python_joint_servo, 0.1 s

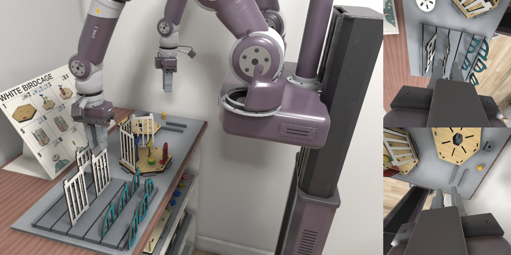R joints 5 21 35 104 0 20 -35, 397 -217 210, 1 0 -100, 49 -87 0, 20. L joints 0 36 30 88 1 28 -91, 456 190 176, -4 -1 -100, -100 0 4, 20. Torso joints 864. Base. Camera 29 847 625, 22 -86 -46, -96 -27 4
right.servo_j([0.084, 0.364, 0.612, 1.809, 0.005, 0.347, -0.605])
right.gripper.move(0.020)
left.servo_j([0.004, 0.625, 0.526, 1.534, 0.010, 0.493, -1.583])
left.gripper.move(0.020)
torso.move(0.864)
base.move(0.000, 0.000, 0.000)

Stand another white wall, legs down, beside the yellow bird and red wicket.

left.servo_j([0.002, 0.624, 0.529, 1.536, 0.004, 0.486, -1.572])
